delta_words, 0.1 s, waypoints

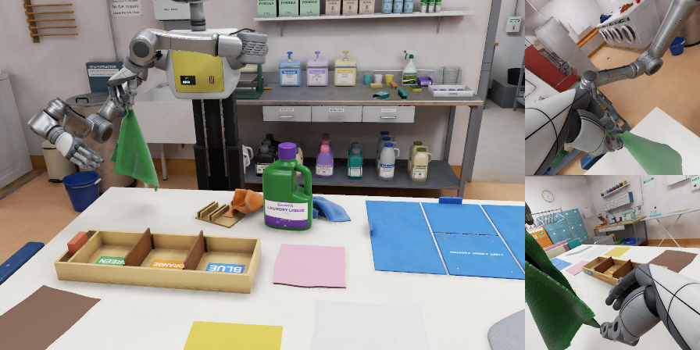R -593 527 1412, 73 65 23, 30 0 -95, 28, tips 15 29 135, 25 73 136, 7 73 135, -11 73 131. L -470 353 1437, 0 100 0, 95 0 -31, 0, tips 17 -43 135, 25 -57 137, 6 -55 136, -11 -51 132. Base. Camera 746, -1 40 92, 100 4 0

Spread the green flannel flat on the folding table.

R right 10 away 5t500500500i500500500m500500500 L right 0 tipaway 0t503474489i497516494m500506497r500499500 B500500500
